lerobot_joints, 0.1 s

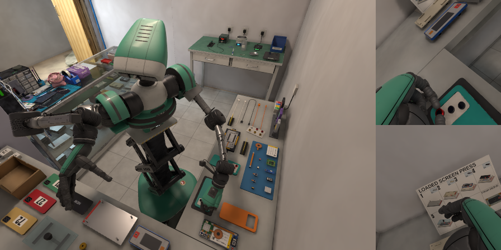R joints 69 113 -31 139 68 -89 149, 382 -433 408, 84 2 -55, -9 -98 -17, 96, tips 15 -12 123, 21 106 124, 4 106 125, -13 107 122, -28 104 102. L joints 58 10 -57 68 68 -65 -35, 529 -79 17, 0 0 -100, -22 98 0, 4, tips 18 -33 107, 19 -58 108, 6 -45 62, -10 -42 56, -22 -42 51. Torso joints 297. Base. Camera 764 -399 893, -55 49 -68, 68 74 -2
{"right_j1.pos": 69.1, "right_j2.pos": 112.6, "right_j3.pos": -31.1, "right_j4.pos": 139.5, "right_j5.pos": 68.0, "right_j6.pos": -89.1, "right_j7.pos": 149.0, "right_grip.pos": 100, "right_thumb_x.pos": 14.9, "right_thumb_y.pos": -12.0, "right_thumb_z.pos": 123.1, "right_index_x.pos": 21.1, "right_index_y.pos": 105.7, "right_index_z.pos": 124.2, "right_middle_x.pos": 3.9, "right_middle_y.pos": 106.3, "right_middle_z.pos": 125.3, "right_ring_x.pos": -12.5, "right_ring_y.pos": 106.7, "right_ring_z.pos": 121.6, "right_little_x.pos": -28.2, "right_little_y.pos": 104.4, "right_little_z.pos": 102.2, "left_j1.pos": 57.6, "left_j2.pos": 9.6, "left_j3.pos": -57.3, "left_j4.pos": 68.2, "left_j5.pos": 67.8, "left_j6.pos": -64.9, "left_j7.pos": -35.4, "left_grip.pos": 4, "left_thumb_x.pos": 17.8, "left_thumb_y.pos": -33.0, "left_thumb_z.pos": 106.7, "left_index_x.pos": 18.7, "left_index_y.pos": -58.1, "left_index_z.pos": 108.5, "left_middle_x.pos": 6.4, "left_middle_y.pos": -45.3, "left_middle_z.pos": 62.3, "left_ring_x.pos": -10.1, "left_ring_y.pos": -42.3, "left_ring_z.pos": 55.9, "left_little_x.pos": -21.9, "left_little_y.pos": -41.8, "left_little_z.pos": 50.6, "t1.pos": 296.8, "forward.pos": 0.0, "left.pos": 0.0, "turn_left.pos": 0.0}

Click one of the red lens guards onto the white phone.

{"right_j1.pos": 69.1, "right_j2.pos": 112.6, "right_j3.pos": -31.1, "right_j4.pos": 139.5, "right_j5.pos": 68.0, "right_j6.pos": -89.0, "right_j7.pos": 149.0, "right_grip.pos": 100, "right_thumb_x.pos": 14.9, "right_thumb_y.pos": -12.0, "right_thumb_z.pos": 123.1, "right_index_x.pos": 21.1, "right_index_y.pos": 105.6, "right_index_z.pos": 124.3, "right_middle_x.pos": 3.9, "right_middle_y.pos": 106.3, "right_middle_z.pos": 125.3, "right_ring_x.pos": -12.6, "right_ring_y.pos": 106.7, "right_ring_z.pos": 121.6, "right_little_x.pos": -28.2, "right_little_y.pos": 104.3, "right_little_z.pos": 102.2, "left_j1.pos": 57.4, "left_j2.pos": 9.5, "left_j3.pos": -57.4, "left_j4.pos": 67.9, "left_j5.pos": 67.8, "left_j6.pos": -64.7, "left_j7.pos": -35.6, "left_grip.pos": 0, "left_thumb_x.pos": 18.7, "left_thumb_y.pos": -39.4, "left_thumb_z.pos": 102.6, "left_index_x.pos": 19.5, "left_index_y.pos": -49.5, "left_index_z.pos": 103.8, "left_middle_x.pos": 6.5, "left_middle_y.pos": -44.5, "left_middle_z.pos": 62.8, "left_ring_x.pos": -10.6, "left_ring_y.pos": -41.9, "left_ring_z.pos": 56.5, "left_little_x.pos": -21.2, "left_little_y.pos": -41.0, "left_little_z.pos": 51.2, "t1.pos": 296.8, "forward.pos": 0.0, "left.pos": -0.1, "turn_left.pos": 0.0}
